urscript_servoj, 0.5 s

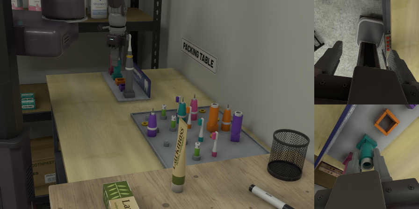R joints 13 50 29 77 0 24 96, 476 -284 84, 0 0 -100, -94 33 0, 28. L joints -17 8 6 129 0 37 17, 334 104 326, 0 0 -100, 0 -100 0, 94. Torso joints 871. Base. Camera -1050 -503 549, 92 3 -39, 5 -100 5
servoj([0.2258, 0.8772, 0.5062, 1.3436, 0.0055, 0.4110, 1.6814]) # right
rq_move(180) # right
servoj([-0.3010, 0.1472, 0.1060, 2.2468, -0.0002, 0.6422, 0.3012]) # left
rq_move(0) # left
set_torso([0.871])
set_base([0.000, 0.000, 0.0000])

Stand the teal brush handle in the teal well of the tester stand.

servoj([0.2255, 0.8801, 0.5091, 1.3439, 0.0048, 0.4051, 1.6824]) # right
rq_move(139) # right
servoj([-0.3011, 0.1447, 0.1056, 2.2487, -0.0002, 0.6428, 0.3013]) # left
set_base([0.000, 0.000, 0.0002])
